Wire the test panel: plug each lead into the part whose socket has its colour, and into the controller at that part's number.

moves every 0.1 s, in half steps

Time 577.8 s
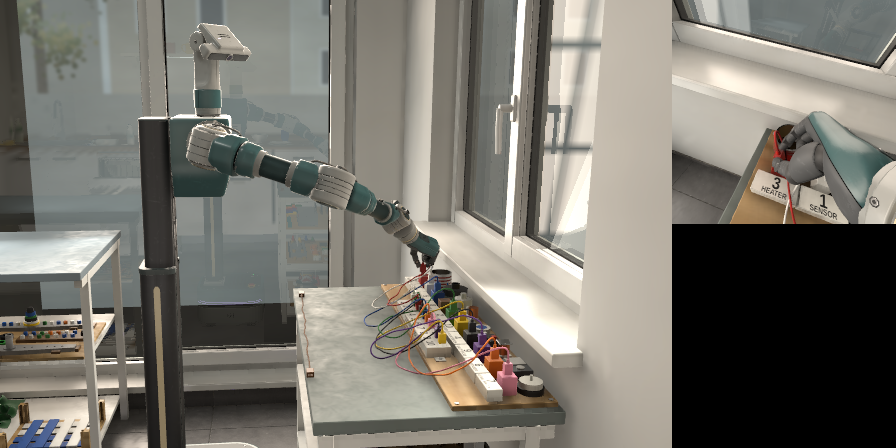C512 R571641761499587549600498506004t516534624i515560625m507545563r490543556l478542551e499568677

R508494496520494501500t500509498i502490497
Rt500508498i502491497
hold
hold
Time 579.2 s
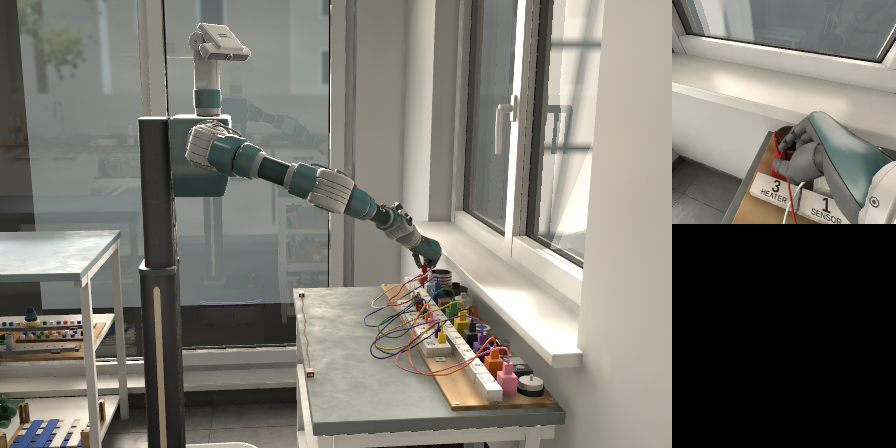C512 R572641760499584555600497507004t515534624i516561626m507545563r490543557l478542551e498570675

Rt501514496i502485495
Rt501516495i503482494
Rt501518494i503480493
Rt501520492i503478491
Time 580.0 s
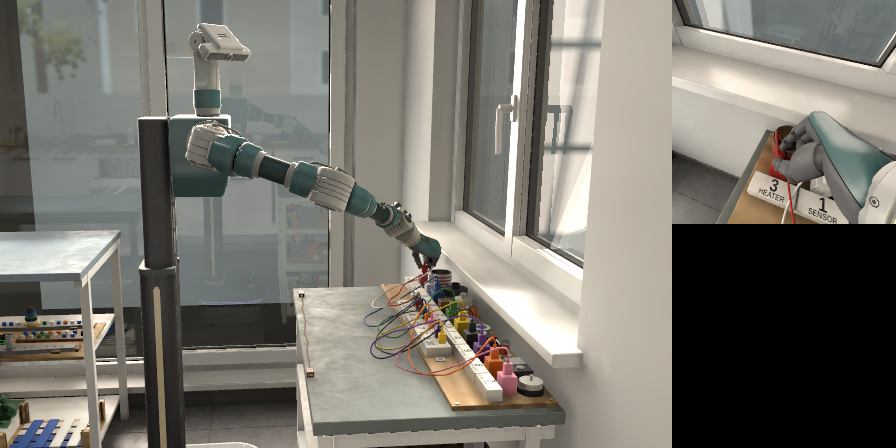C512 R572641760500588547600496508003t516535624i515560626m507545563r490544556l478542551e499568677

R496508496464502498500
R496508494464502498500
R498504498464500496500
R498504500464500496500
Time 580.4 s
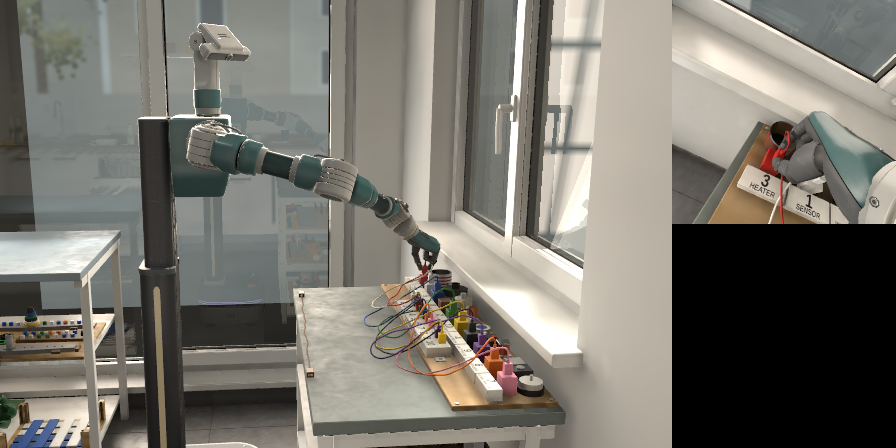C512 R572642759501597524600496508003t517534624i515560626m507545563r490544556l478542551e501563683

R496504502466500498500e509480548
R496502502476500499500
R496502504
hold
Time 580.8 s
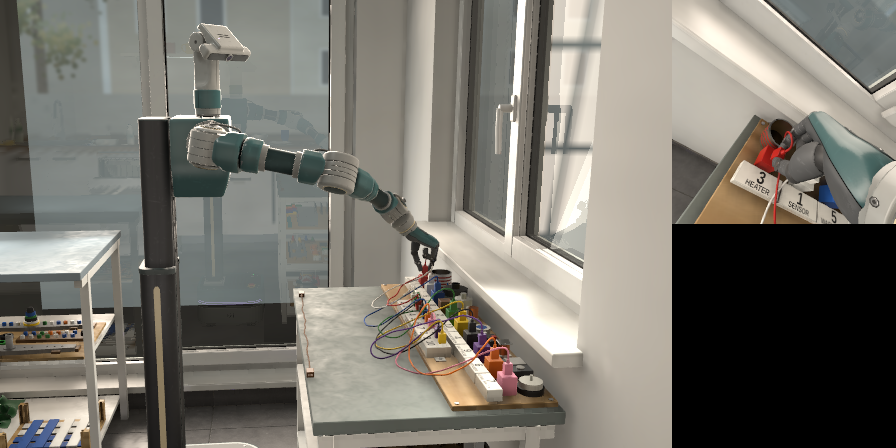C512 R572643759502600508600497509003t517534624i516560626m507545563r490544556l478542551e503560690

hold
hold
hold
hold
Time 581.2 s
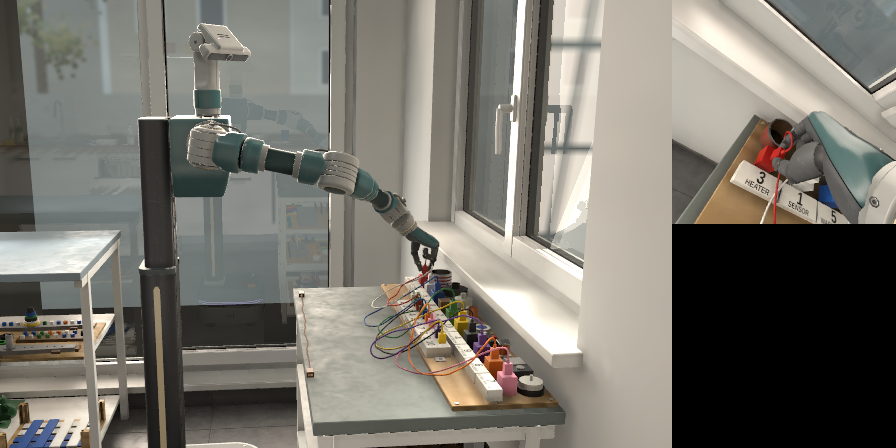C512 R572643759502600508600497509003t517534624i516560626m507545563r490544556l478542551e503560690

hold
hold
hold
hold
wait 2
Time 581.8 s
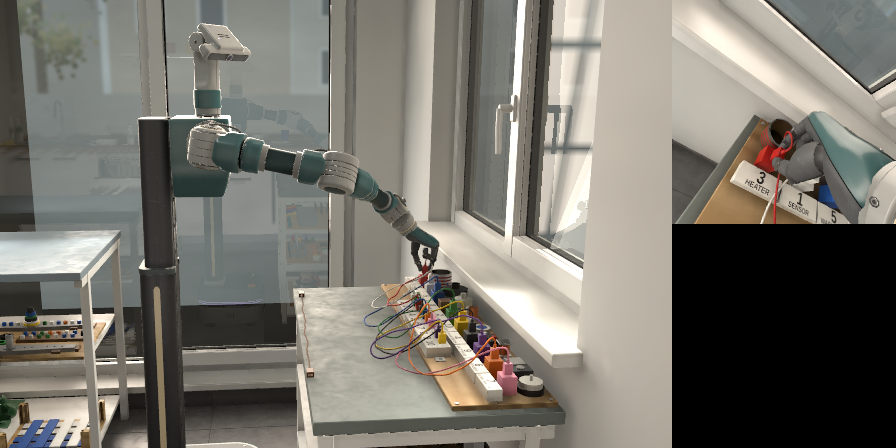C512 R572643759502600508600497509003t517534624i516560626m507545563r490544556l478542551e503560690

hold
hold
hold
hold
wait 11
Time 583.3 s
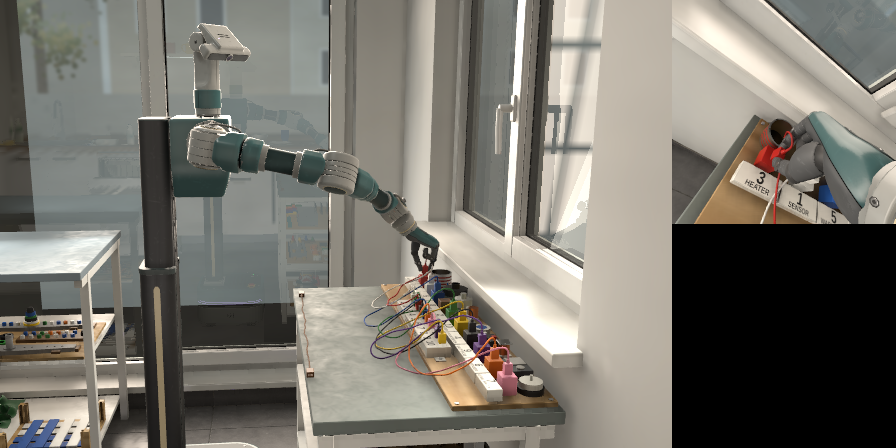C512 R572643759502600508600497509003t517534624i516560626m507545563r490544556l478542551e503560690

hold
hold
hold
hold
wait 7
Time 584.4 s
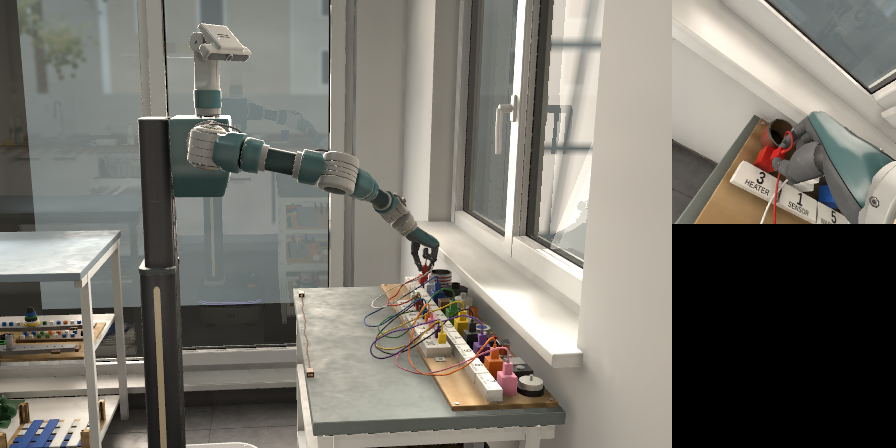C512 R572643759502600508600497509003t517534624i516560626m507545563r490544556l478542551e503560690

hold
hold
hold
hold
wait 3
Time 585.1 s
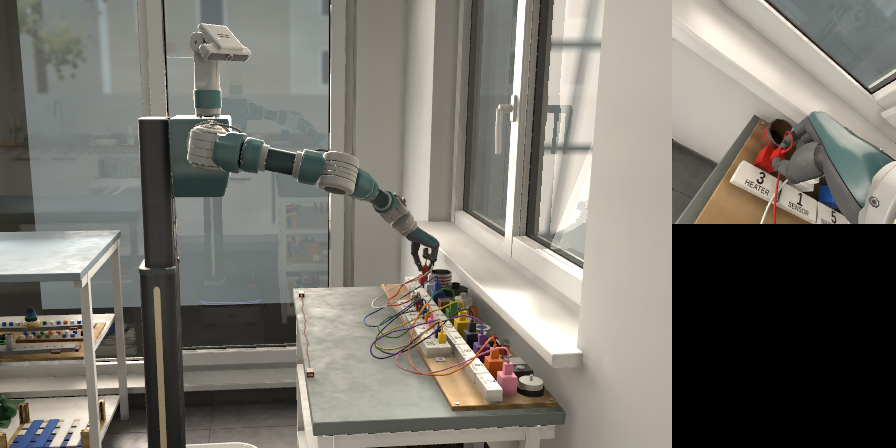C512 R572643759502600508600497509003t517534624i516560626m507545563r490544556l478542551e503560690

hold
hold
hold
hold
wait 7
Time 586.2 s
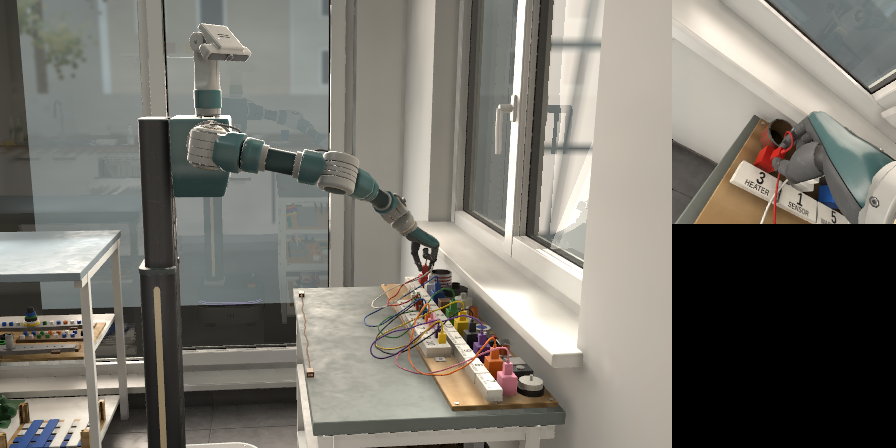C512 R572643759502600508600497509003t517534624i516560626m507545563r490544556l478542551e503560690

hold
hold
hold
hold
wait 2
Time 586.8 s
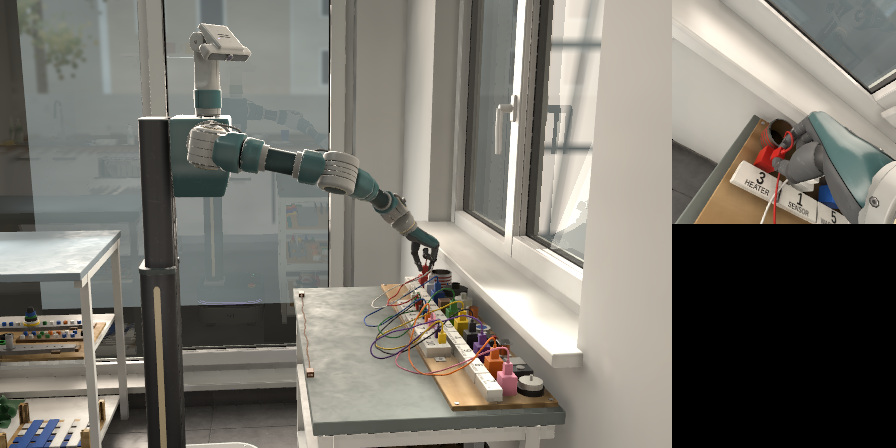C512 R572643759502600508600497509003t517534624i516560626m507545563r490544556l478542551e503560690

hold
hold
hold
hold
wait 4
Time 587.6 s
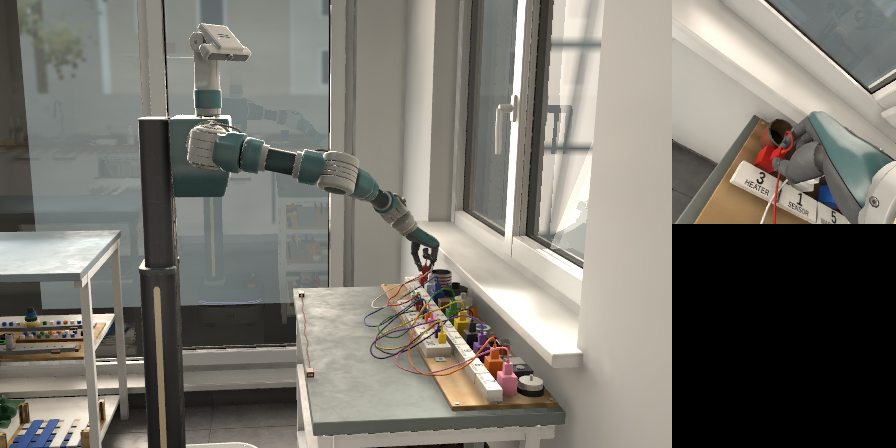C512 R572643759502600508600497509003t517534624i516560626m507545563r490544556l478542551e503560690

hold
hold
hold
hold
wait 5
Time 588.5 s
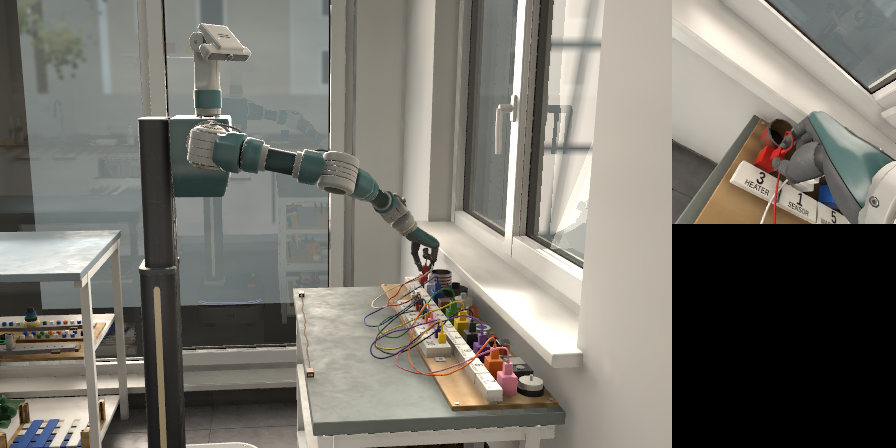C512 R572643759502600508600497509003t517534624i516560626m507545563r490544556l478542551e503560690

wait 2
R494502504
R494502506t501521492i504478491
R494504504500496500500
R494508502500492500500t501520493i503479492
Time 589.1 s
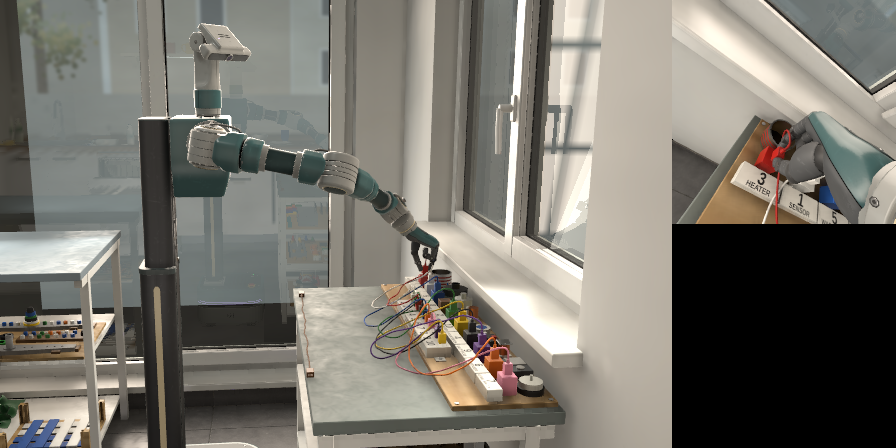C512 R572643759502600508599497510003t515535624i519560626m507545563r490544556l478542551e503561691

R496508502500490500500
R496510502t502519493
R494510500500504500500i499480492
R492510500500512500500
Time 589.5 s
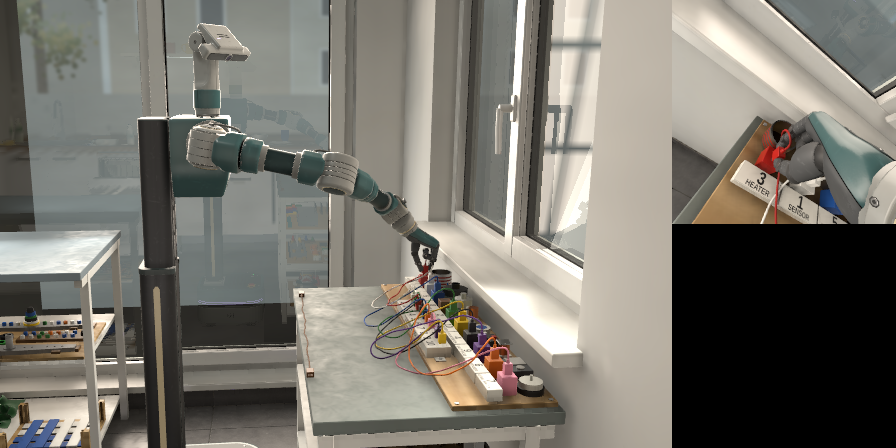C512 R572643759503600509599496514003t514535624i520560626m507545563r490544556l478542551e503561690

R494512502498504500500
R496512500498492500500
R494512500500496500500
R494514498500506500500
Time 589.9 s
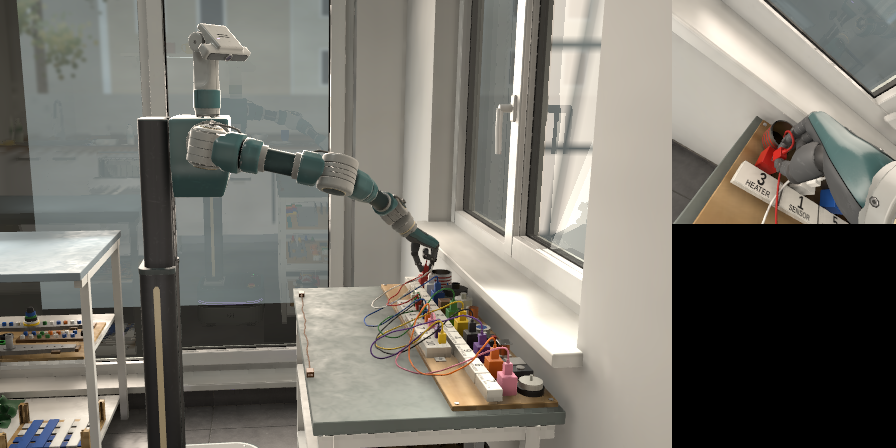C512 R572643759504600509599495512003t513535624i517560626m507545563r490544556l478542551e502562690

hold
R494514500498500502500
hold
hold
